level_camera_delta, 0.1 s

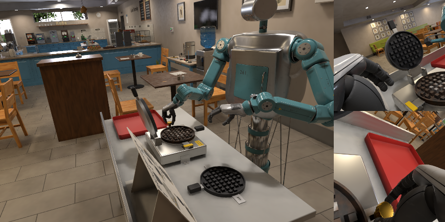R -20 544 1245, 0 100 0, -82 0 57, 16, tips 15 25 124, 15 69 125, 6 43 74. L 209 433 971, -43 81 40, 90 42 13, 56, tips 15 -11 125, 21 -82 126, 4 -83 125. Base. Camera 652, -2 35 93, 100 6 0

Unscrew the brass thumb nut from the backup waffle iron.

R501500500500497500498t500501500i500497500m500500500 L500500500500500500501t500500500i500500500m500500500
